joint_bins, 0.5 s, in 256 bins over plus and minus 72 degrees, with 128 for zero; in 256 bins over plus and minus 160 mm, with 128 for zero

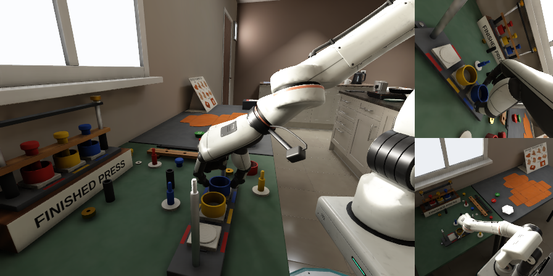R joints -13 -15 138 -62 39 35, 495 -12 54, 0 -37 -93, 100 -3 1, 32, tips 22 31 176, 22 104 178, 9 64 89, -14 60 80, -31 59 72. Torso joints 411. Base. Camera 509 453 337, 4 -94 -33, -100 -4 0

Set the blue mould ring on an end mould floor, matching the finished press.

128 128 128 128 128 128 66 128 119 129 127 138 129 128 128 128 128 128 128 128 128 128 128 128 128 128
